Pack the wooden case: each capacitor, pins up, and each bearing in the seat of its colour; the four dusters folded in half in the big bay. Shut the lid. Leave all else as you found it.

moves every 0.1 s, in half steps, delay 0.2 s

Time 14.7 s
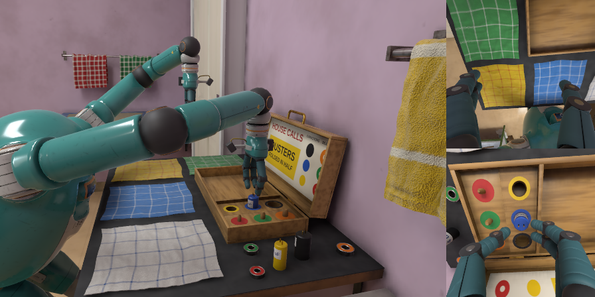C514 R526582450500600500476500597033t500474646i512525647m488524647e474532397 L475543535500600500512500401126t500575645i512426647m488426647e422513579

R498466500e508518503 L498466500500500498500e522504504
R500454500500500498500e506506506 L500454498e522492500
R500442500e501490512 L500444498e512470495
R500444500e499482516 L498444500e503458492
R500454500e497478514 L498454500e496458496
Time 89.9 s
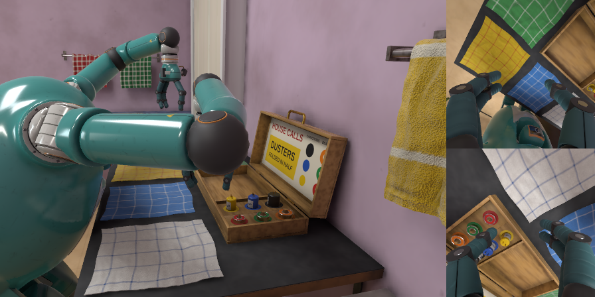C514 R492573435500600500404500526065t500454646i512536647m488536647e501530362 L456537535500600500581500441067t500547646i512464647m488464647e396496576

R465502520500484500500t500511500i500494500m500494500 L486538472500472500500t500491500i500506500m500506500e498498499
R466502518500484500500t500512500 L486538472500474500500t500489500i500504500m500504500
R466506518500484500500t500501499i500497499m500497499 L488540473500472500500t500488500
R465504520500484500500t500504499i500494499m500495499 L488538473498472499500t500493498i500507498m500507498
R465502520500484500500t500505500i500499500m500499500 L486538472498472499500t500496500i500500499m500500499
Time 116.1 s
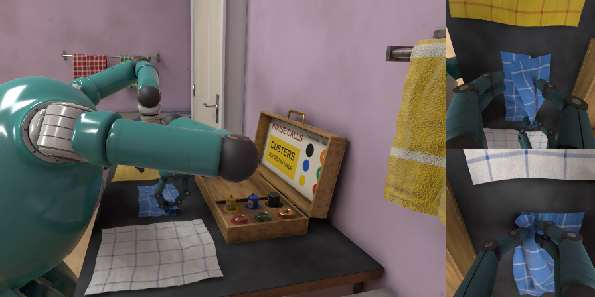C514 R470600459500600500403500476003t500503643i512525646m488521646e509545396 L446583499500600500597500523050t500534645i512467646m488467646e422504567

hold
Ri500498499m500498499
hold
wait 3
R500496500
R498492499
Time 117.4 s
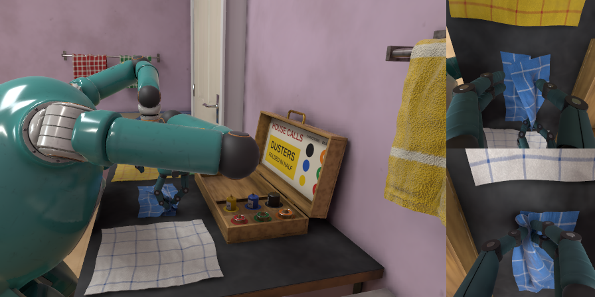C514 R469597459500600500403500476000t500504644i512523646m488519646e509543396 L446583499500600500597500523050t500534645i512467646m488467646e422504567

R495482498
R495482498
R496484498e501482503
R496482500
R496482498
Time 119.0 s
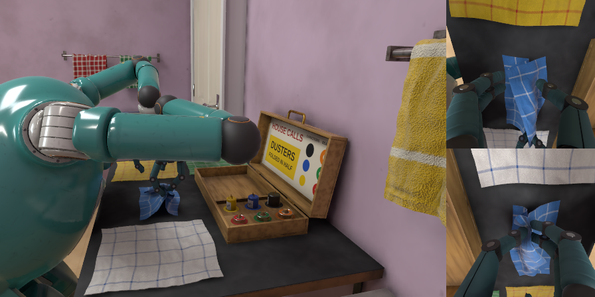C514 R467588458500600500403500476000t500504644i512523646m488519645e510537398 L446584498500600500597500525053t500536645i512466646m488466646e423504566

L504510480500484500500
L505510478500484500500
L507510479500484500500
L507510479500484500500
L505510478500484500500
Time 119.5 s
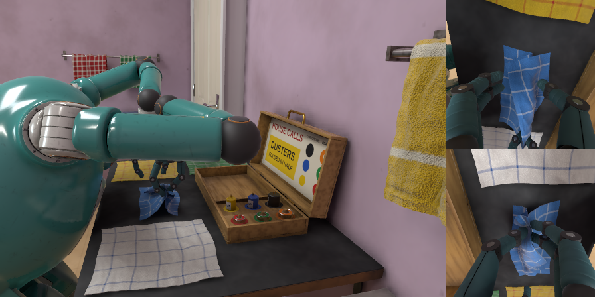C514 R467588458500600500403500476000t500504644i512523646m488519645e510537398 L448586493500600501593500538056t500537645i512464646m488465646e430505561

L504510480500484500500
L505512483500484500500e518502484
L505512483498484499500e515502485
L504514486500488500500e515504487
L502518490500494500500e513510490
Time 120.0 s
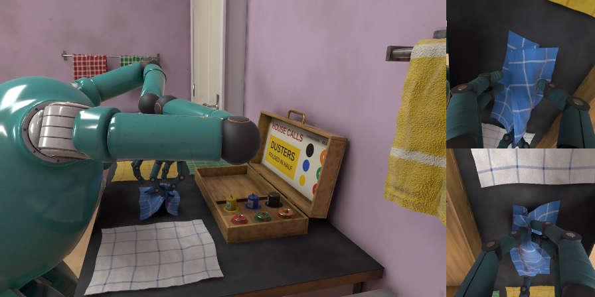C514 R467588458500600500403500476000t500504644i512523646m488519645e510536398 L449589488500600501586500552056t500537645i512464646m488465646e435506556

L503520493e511512494
L502520495e510510491
L500522496
L499524497
L501518498
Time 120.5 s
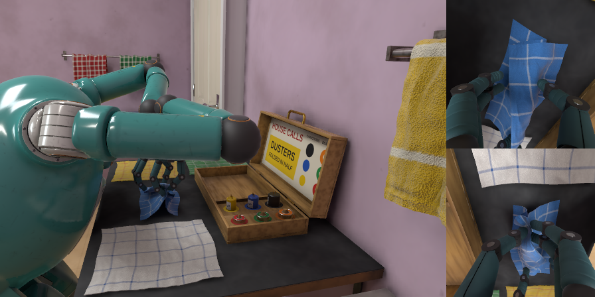C514 R467588458500600500403500476000t500504644i512523646m488519645e510537398 L450595486500600500583500555056t500537645i512464646m488465646e438509554

L501518498
L500512500
L500508500
hold
hold
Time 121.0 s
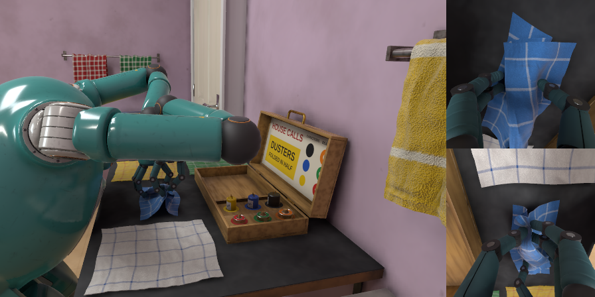C514 R467588458500600500403500476000t500504644i512523646m488519645e510537398 L450599485500600500583500555056t500537645i512464646m488465646e440512553

hold
Lt500492500i500508500m500508500
L501500503t500488500i500512500m500512500
L502500505t500488500i500512500m500512500
L501500507t500488500i500512500m500512500
L501500507t500498500i500501500m500501500
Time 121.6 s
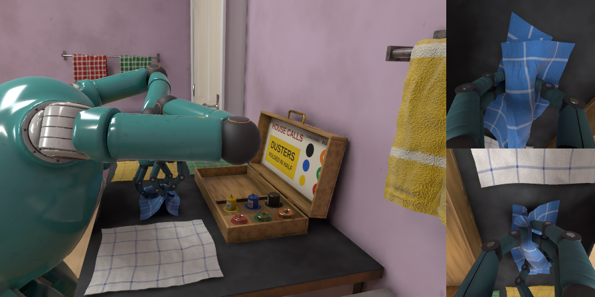C514 R467588458500600500403500476000t500504644i512523646m488519645e510537398 L450599486500600500583500555036t500527646i512474646m488474646e439512554

L499500506t500495498i500503499m500503499
L501500507t500494498i500504499m500504499
L502500505
L502500505
L500498504i500502500m500502500
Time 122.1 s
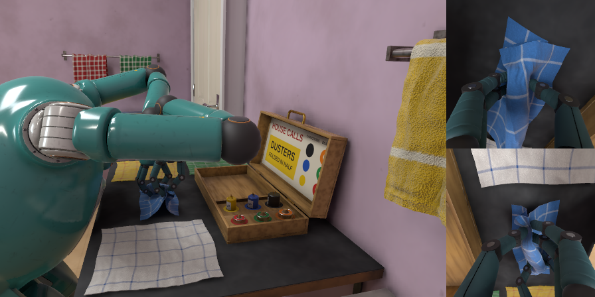C514 R467588458500600500403500476000t500504644i512523646m488519645e510537398 L450599488500600500583500555020t500518644i512481646m488481646e438512555

L500498504t500498500i500502500m500502500
hold
Li500502500
Lt500498500i500502500m500502500
hold
Lm500502500
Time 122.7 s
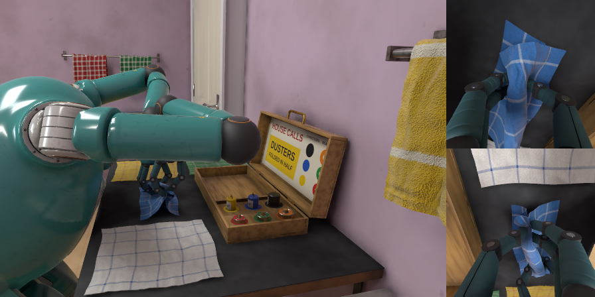C514 R467588458500600500403500476000t500504644i512523646m488519645e510537398 L451599488500600500583500555013t500514644i512485645m488485645e437512556

Lt500499500i500502500
Li500501500
Lt500500501
Lt500501501i500499501m500499501
Lt500502501
L501500503
L500500504499502502500
L500500509499506502500
L500500511500508500500
L499500513501508498500
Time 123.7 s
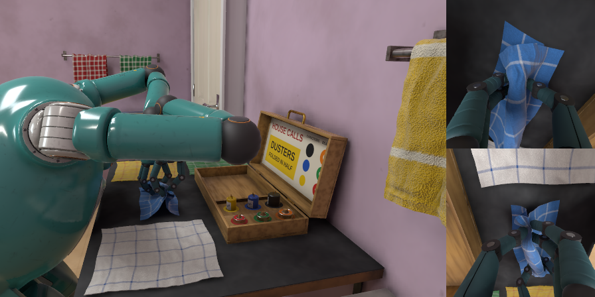C514 R467588458500600500403500476000t500504644i512523646m488519645e510537398 L451599489500600500585500553014t500515645i512484646m488485646e437512557

L499498513500506500500
L500498511500506500500
L501498512500508500500
L501500513500508500500
L499500513500508500500
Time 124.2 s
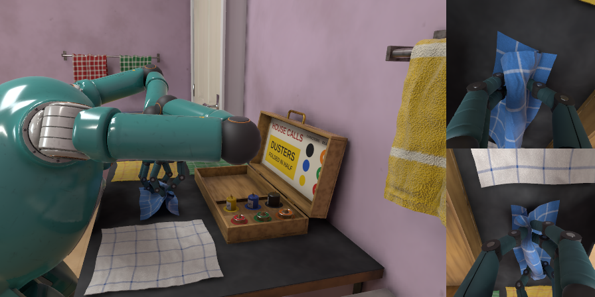C514 R467588458500600500403500476000t500504644i512523646m488519645e510537398 L451599493500600500588500547014t500515645i512485646m488485646e434512560

L500498511500508500500
L500498511500506500500
L500498511500506500500
L499500513500508500500
L500500511500508500500
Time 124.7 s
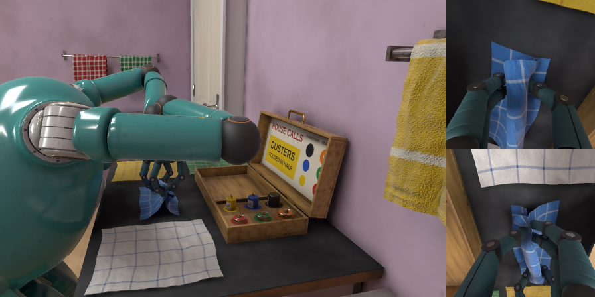C514 R467588458500600500403500476000t500504644i512523646m488519645e510537398 L450598496500600500591500541014t500515645i512485646m488485646e431512562

L500500509500506500500
hold
L500500504500502500500
hold
hold
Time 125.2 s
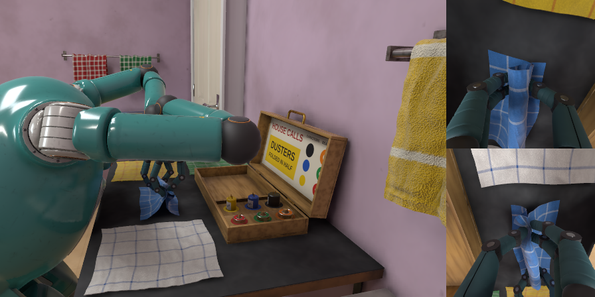C514 R467588458500600500403500476000t500504644i512523646m488519645e510537398 L450598498500600500593500537014t500515645i512485646m488485646e430512564

hold
L500498500
L500494500500502500500
L499492502500504500500
L499490502500504500500
L499490502500504500500e496488500
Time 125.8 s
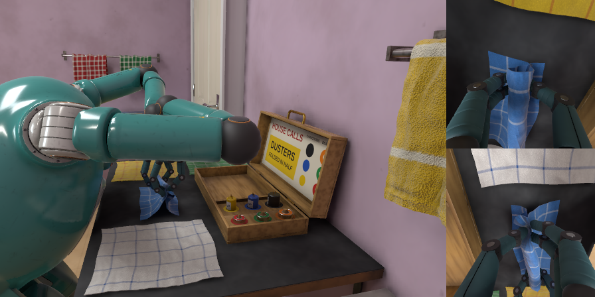C514 R467588458500600500403500476000t500504644i512523646m488519645e510537398 L450597498500600500594500535014t500515645i512485646m488485646e429511564

L499490502500504500500e496488500
L501492503500504500500e496492498
L499492502500504500500
L498490504500504500500
L501488503500504500500
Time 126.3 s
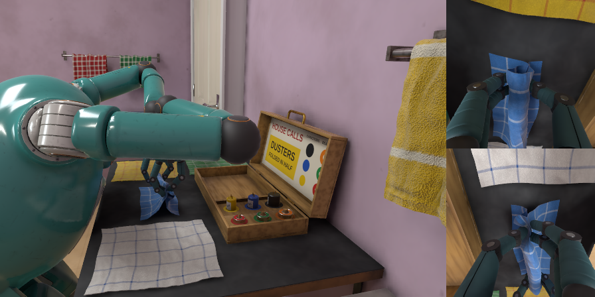C514 R467588458500600500403500476000t500504644i512523646m488519645e510537398 L450595499500600500595500532014t500515645i512485646m488485646e428509565

L499492502500504500500
L499492502
L499494502500502500500
hold
L502498501
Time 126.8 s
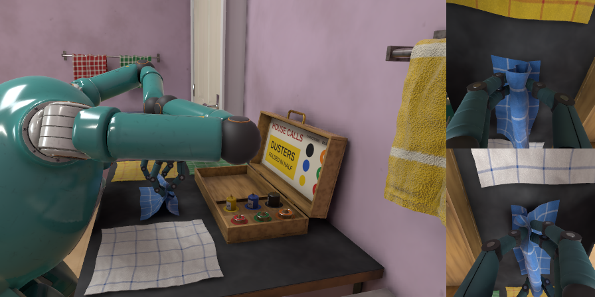C514 R467588458500600500403500476000t500504644i512523646m488519645e510537398 L450592499500600500596500529014t500515645i512485646m488485646e426508565

hold
L500500500
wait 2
L498502499t500502500i500499500m500499500
L498504499t500504500i500497500m500497500
L496508500t500505500i500496500m500496500
L494510499
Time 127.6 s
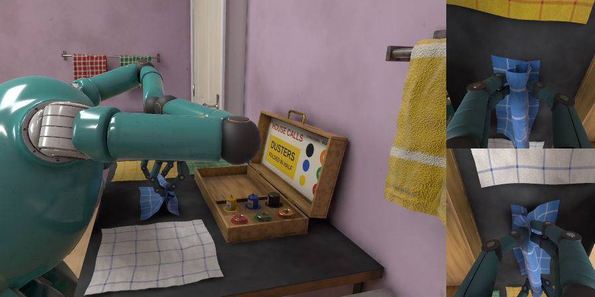C514 R467588458500600500403500476000t500504644i512523646m488519645e510537398 L450592499500600500596500529015t500516645i512484646m488484646e426508565

L493510497
L493510497
L492510499
L492508499
L492508499
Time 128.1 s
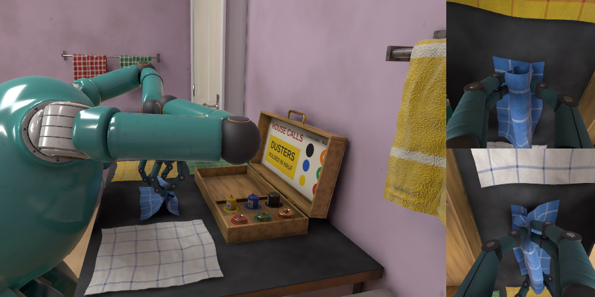C514 R467588458500600500403500476000t500504644i512523646m488519645e510537398 L448595499500600500596500529023t500521645i512481646m488481646e427509565

L492506499
L490506498
L488504497
L488502497
L488502497
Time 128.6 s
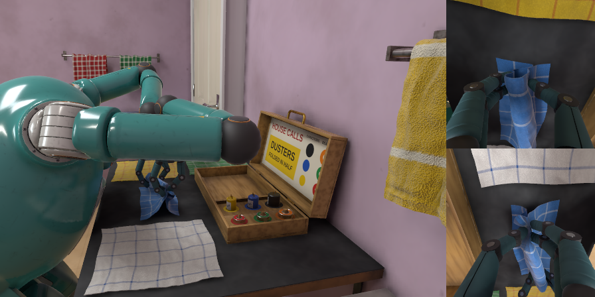C514 R467588458500600500403500476000t500504644i512523646m488519645e510537398 L446597499500600500596500529023t500521645i512481646m488481646e427511565

L488502497
L488502497
L490502498
L492502499
L494500499
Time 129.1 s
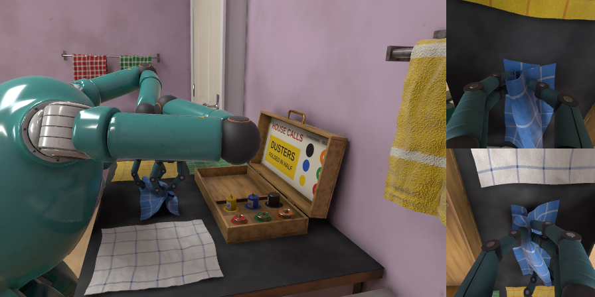C514 R467588458500600500403500476000t500504644i512523646m488519645e510537398 L443597498500600500596500529023t500521645i512481646m488481646e428511565

L495500498
hold
hold
hold
L504500502500502500500t500509500i500491500m500490500
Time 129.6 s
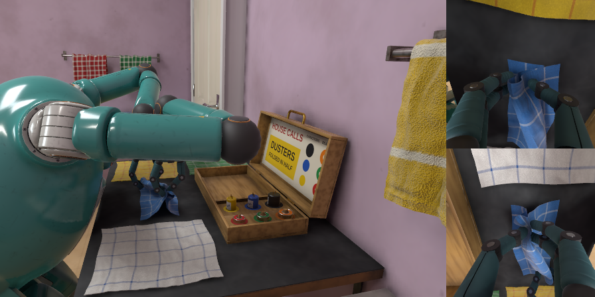C514 R467588458500600500403500476000t500504644i512523646m488519645e510537398 L441598497500600500596500529023t500521645i512481646m488481646e428511565

L507500503t500517500i500482500m500482500
L507500503500502500500t500518500i500482500m500482500
L507500503500502500500e500492496
L507500503500502500500e500492496
L507500503500504500500e498496499
L509500504e498504504
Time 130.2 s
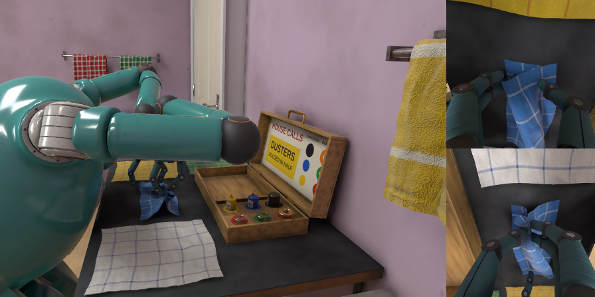C514 R467588458500600500403500476000t500504644i512523646m488519645e510537398 L443598498500600500596500527060t500539645i512463647m488463647e428510565

L508500501500502500500e501504503
L508500501500502500500e500500500
L505506502500502500500e501502498
L505502502500502500500
L504500502500502500500
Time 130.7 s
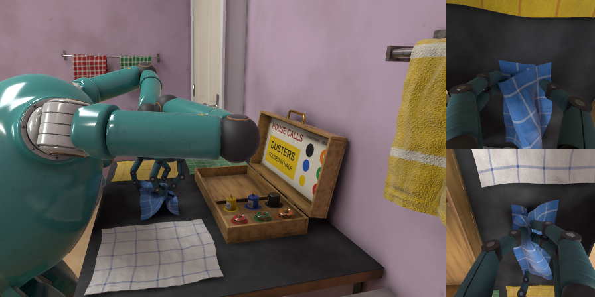C514 R467588458500600500403500476000t500504644i512523646m488519645e510537398 L445598499500600500597500525062t500540645i512461646m488462646e428511565

L504502502
L502508501
L502508501
L500508500
L500508500
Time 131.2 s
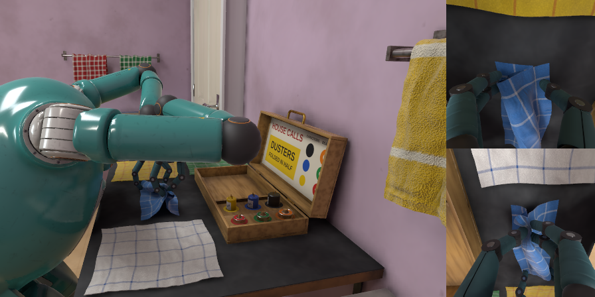C514 R467588458500600500403500476000t500504644i512523646m488519645e510537398 L446599499500600500597500524062t500540645i512461646m488462646e428511565

L500508500
hold
hold
L503502499t500504500i500495500m500495500
L504502500t500514500i500485500m500485500
L506502501t500524500i500474499m500473499
